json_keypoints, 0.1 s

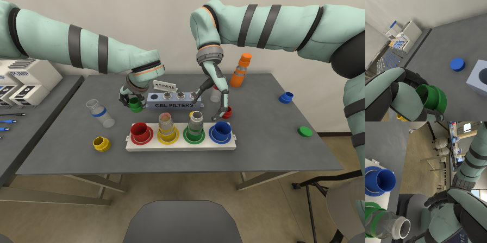R 408 -64 184, -35 40 -85, -75 -66 0, 68, tips 13 -1 104, 18 79 105, 3 80 105. L 498 178 103, 0 0 -100, -27 -96 0, 42, tips 13 -10 104, 18 -64 105, 3 -64 105. Base. Head 0 43. Camera 175 0 441, 59 0 -81, 0 -100 0
{"right": {"points": [450.3, -111.5, 285.4, 440.8, -34.3, 183.9, 375.0, -93.0, 183.8], "thumb": [13.1, -1.3, 104.4], "index": [18.1, 79.4, 105.1], "middle": [3.3, 79.6, 105.3]}, "left": {"points": [497.5, 178.1, 222.7, 489.5, 147.8, 102.8, 506.1, 207.4, 102.7], "thumb": [12.8, -9.7, 104.5], "index": [17.7, -64.3, 105.4], "middle": [2.8, -64.1, 105.3]}, "base": [0.0, 0.0, 0.000], "head": [0.000, 0.751]}

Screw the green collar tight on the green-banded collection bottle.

{"right": {"points": [448.5, -150.2, 265.1, 445.3, -52.2, 183.0, 368.1, -95.0, 182.3], "index": [18.1, 79.6, 105.1], "middle": [3.3, 79.8, 105.3]}, "left": {"points": [484.9, 147.7, 268.2, 486.4, 124.0, 148.3, 484.0, 170.8, 148.2], "thumb": [15.6, -43.6, 95.4], "index": [16.6, -42.4, 99.2], "middle": [4.0, -51.2, 101.3]}, "base": [-0.2, 0.1, 0.000]}
